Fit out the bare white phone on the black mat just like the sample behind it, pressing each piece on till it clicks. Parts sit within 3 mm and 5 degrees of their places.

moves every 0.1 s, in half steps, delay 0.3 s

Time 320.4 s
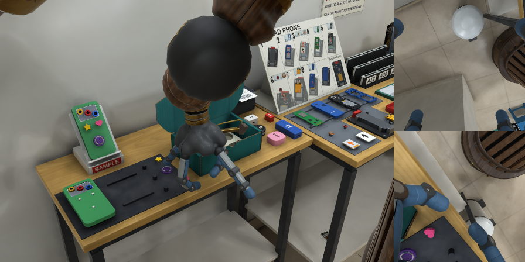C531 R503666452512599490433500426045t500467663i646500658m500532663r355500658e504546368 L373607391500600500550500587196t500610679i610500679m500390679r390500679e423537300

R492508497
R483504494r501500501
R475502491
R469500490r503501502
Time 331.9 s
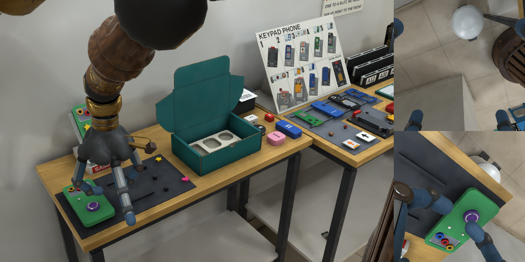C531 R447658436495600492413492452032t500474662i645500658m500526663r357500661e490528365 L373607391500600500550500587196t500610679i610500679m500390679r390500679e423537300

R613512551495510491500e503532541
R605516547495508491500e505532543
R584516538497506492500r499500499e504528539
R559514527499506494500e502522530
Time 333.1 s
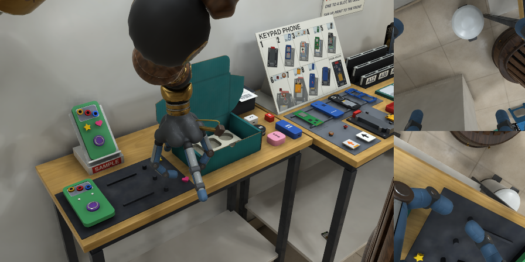C531 R489662456506599486407500464032t500474662i645500659m500526663r354500658e491538378 L372607391500600500550500587196t500610679i610500679m500390679r390500679e423537300

R484516496
R496516500
R502516500
R502512498
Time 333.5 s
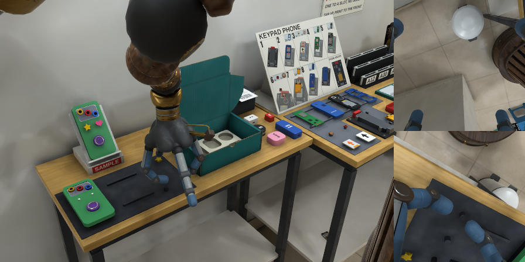C531 R482665454506599485407500464032t500474662i645500659m500526663r354500658e490537379 L373607392500600500550500587196t500610679i610500679m500390679r390500679e423537300

R499508490
R496504481e505502491
R491502471
R492500467
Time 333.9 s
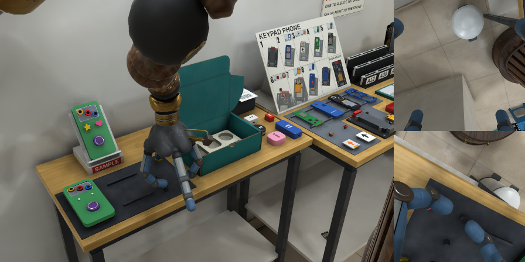C531 R482668454506599486407500464032t500474662i645500659m500526663r352500656e490539380 L373607392500600500550500587196t500610679i610500679m500390679r390500679e423537300

R490500465r503500503
R492502465r504500503
R490500465r504500503
R492500467r504500504e504496486
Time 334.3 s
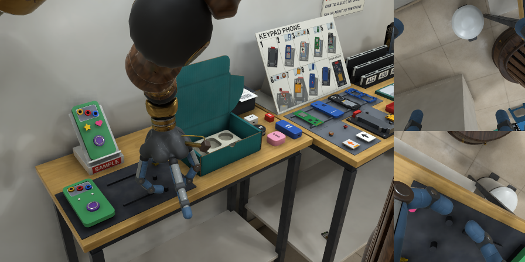C531 R480669449505599486407500464032t500474662i645500659m500526663r351500655e491537375 L373607392500600500550500587196t500610679i610500679m500390679r390500679e423537300

R493500471r505501504
R495500477r505501505
Rr506501505
hold
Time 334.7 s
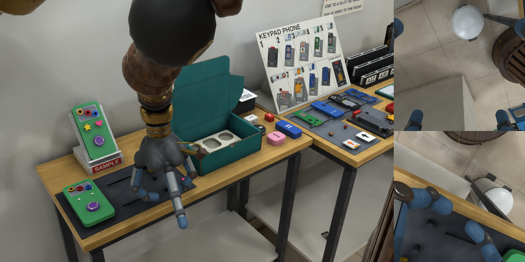C531 R477669440505599486407500464032t500474662i645500659m500526663r351500655e492535370 L373607392500600500550500587196t500610679i610500679m500390679r390500679e423537300

R502502500r506500505
hold
hold
R498496498
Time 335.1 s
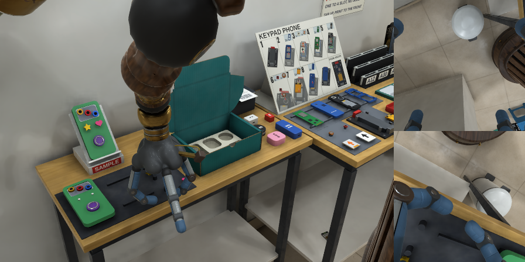C531 R477668438505599487407500464032t500474662i645500659m500526663r354500657e493534368 L373607391500600500550500587196t500610679i610500679m500390679r390500679e423537300

R496492496
R496486498496500498500
R500482504r503500503
R495478526500494502500r499500499
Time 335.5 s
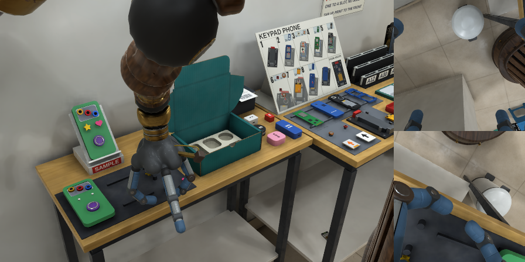C531 R476668437505599486407500464032t500474662i645500659m500526663r356500659e493534368 L373607392500600500550500587196t500610679i610500679m500390679r390500679e423537300

R488478549505488505500r496500497
R479488578509482505500e500524536
R472500599511478507500e502538555
R470514603511478507500e503540565
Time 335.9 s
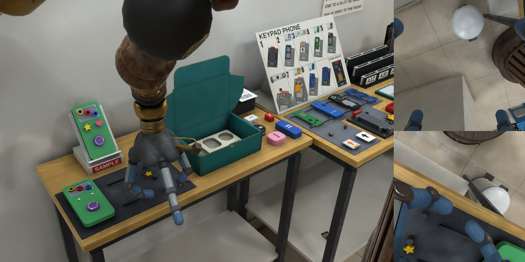C531 R475665439506599486407500463032t500474662i645500659m500526663r358500661e491532368 L373607391500600500550500587196t500610679i610500679m500390679r390500679e423537300

R471520595511480507500e505538565
R479520574511484507500
R488518551509488505500
R495510526
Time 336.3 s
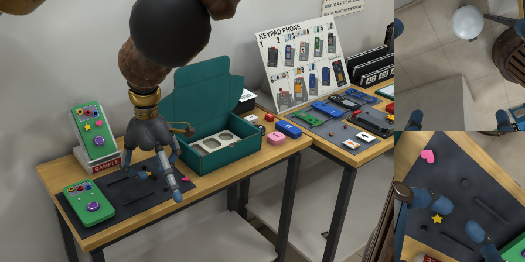C531 R467665462503600495415500447032t500474662i645500659m500526663r354500658e491539378 L373607392500600500550500587196t500610679i610500679m500390679r390500679e423537300

R499502508
hold
hold
R500504496t500502500m500497500
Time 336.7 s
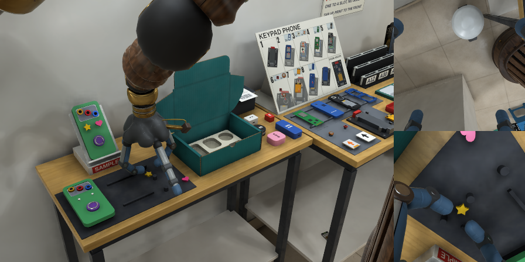C531 R464668471501600500419500441032t500474662i645500659m500526663r354500658e492543387 L373607392500600500550500587196t500610679i610500679m500390679r390500679e423537300

R499508494500502502500t500505500m500495500
R501514494m500495500
R502518496t500504500m500495500
R502518498t500504500m500495500
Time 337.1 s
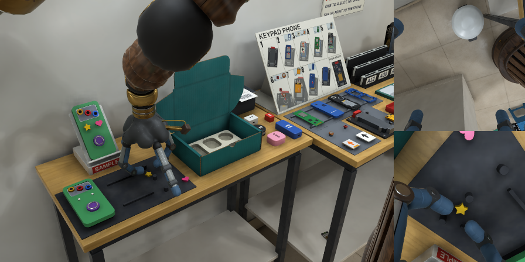C531 R463669471500600500419500441030t500475662i645500659m500525663r354500658e492544386 L373607392500600500550500587196t500610679i610500679m500390679r390500679e423537300

R502514500t500504501m500495500
Rt500504501m500495500
Rt500500501m500498500
Rt500501498i500500499m500497497
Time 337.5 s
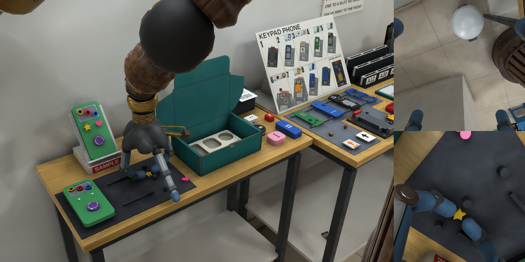C531 R463673470500600500419500442018t500481663i645500659m500519663r354500658e493545387 L373607392500600500550500587196t500610679i610500679m500390679r390500679e423537300

Rt500503497i496500503m500495496r505500504
Ri493500506r508500507
Ri494500505r508500507
Ri496500503r508500506
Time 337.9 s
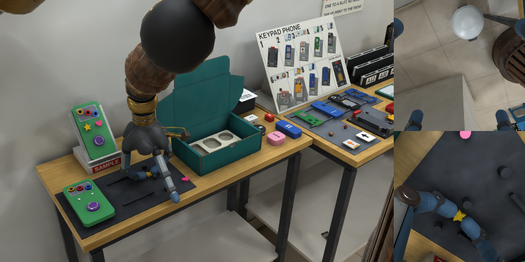C531 R463673470500600500419500442015t500482663i643500660m500516663r354500658e493545388 L373607391500600500550500587196t500610679i610500679m500390679r390500679e423537300

Ri497500502
Ri497500502r505500504
R504492500i497500502r506500504
R504480498i496500502
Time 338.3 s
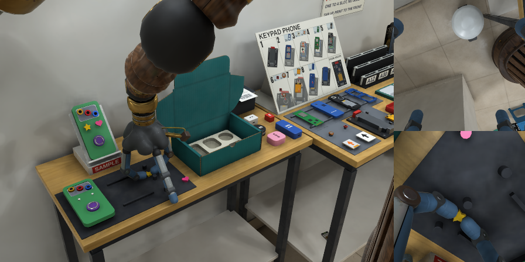C531 R463673470500600500419500442014t500483662i634500667m500516662r365500667e493545388 L373607392500600500550500587196t500610679i610500679m500390679r390500679e423537300

R505460491i496500502r502500501
R507440479i496500502r502500501e493476459
R502416462i494500503r503500501e491462441
R494404449500500498500e488448432
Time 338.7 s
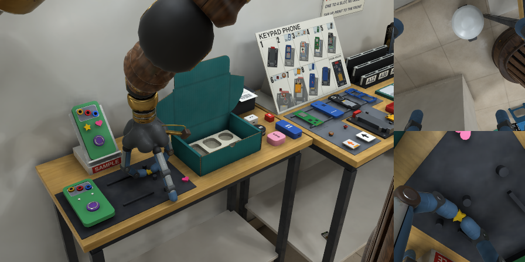C531 R463670470499600500419499442014t500483662i630500670m500516662r371500671e492544387 L373607392500600500550500587196t500610679i610500679m500390679r390500679e423537300

R469410434i494500503r504500502e488442434
R448428427r505500502e490444445
R428458427e490454463
R413490431e490472485
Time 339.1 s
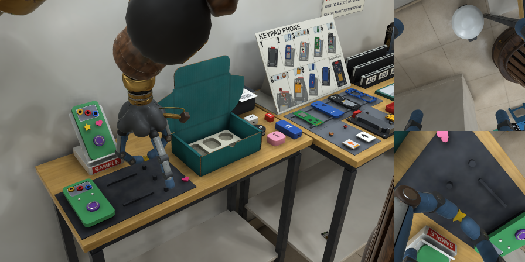C531 R463654462499600500419499442014t500483662i625500673m500516662r374500672e491536373 L373607391500600500550500587196t500610679i610500679m500390679r390500679e423538300

R406520443e491494509
R405542455
R413560468
R426568479
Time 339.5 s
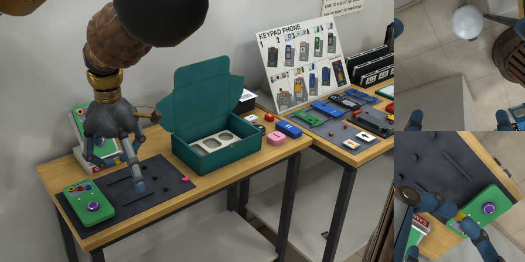C531 R445645444500600501419500442014t500483662i621500674m500516662r379500674e490526363 L373607391500600500550500587196t500610679i610500679m500390679r390500679e423537300

R447560490
R464544496
R484524500
hold
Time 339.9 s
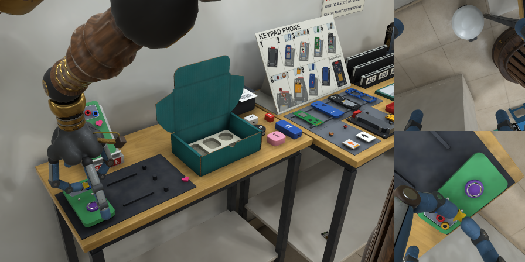C531 R429657438501600500419501442014t500483662i621500674m500516663r379500674e487530373 L372607392500600500550500587196t500610679i610500679m500390679r390500679e423537300

hold
hold
hold
hold
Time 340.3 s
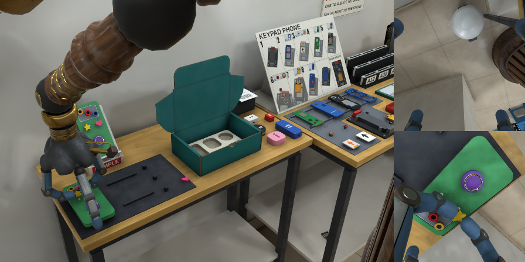C531 R423663437501600500419501442014t500483662i621500674m500516663r379500674e486533379 L373607392500600500550500587196t500610679i610500679m500390679r390500679e423537300

hold
R504504500
R504508500500502500500
R504508502
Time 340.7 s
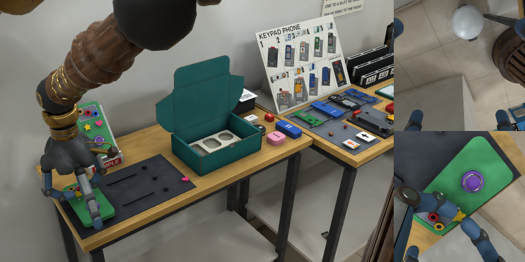C531 R423663437500600500419500442014t500483662i621500674m500516663r379500674e486533379 L373607392500600500550500587196t500610679i610500679m500390679r390500679e423537300

R504508502
R504510500
R502508500
R502502500
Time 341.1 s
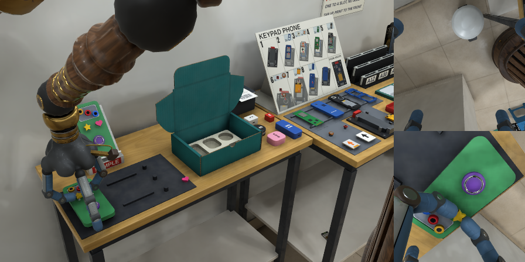C531 R423665437500600500418500443014t500483662i621500674m500516663r379500674e487533380 L373607392500600500550500587196t500610679i610500679m500390679r390500679e423537300

hold
hold
Rt500502499m500498499
R504498500t500500501m500499500
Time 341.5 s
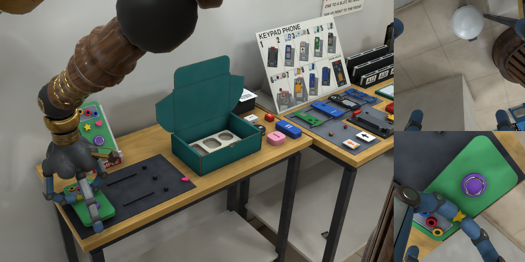C531 R423667437500600500418500443014t500483662i621500674m500516662r379500674e487534381 L373607392500600500550500587196t500610679i610500679m500390679r390500679e423537300

R504496500t500499500m500501500
Rt500498500m500502500
R502494500t500497499m500503499
R502490500t500497500m500503500
R502488498t500495500i510500494m500506500r490500494
R504488498i517500489m500505501r482500490
